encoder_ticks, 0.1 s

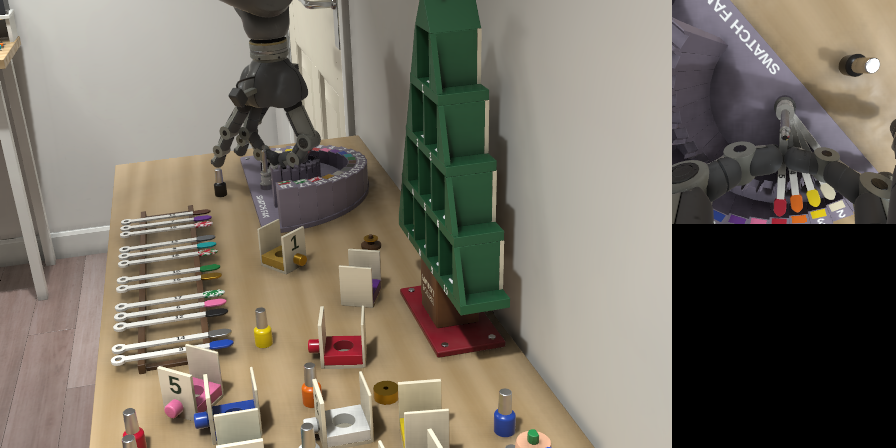R joints -12 76 -15 42 -5 74 -123, 808 90 36, 0 0 -100, -23 97 0, 1, tips 0 -14 158, 30 108 170, 0 11 160, -30 108 170. Torso joints 816. Camera -6 -944 513, 61 68 -41, 72 -69 -6
1909,2918,1879,2521,1993,2895,654,1,0,-14,158,30,108,170,0,11,160,-30,108,170,816

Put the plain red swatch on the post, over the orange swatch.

1909,2923,1879,2518,1994,2893,655,0,0,-12,156,30,108,170,0,7,158,-30,108,170,816
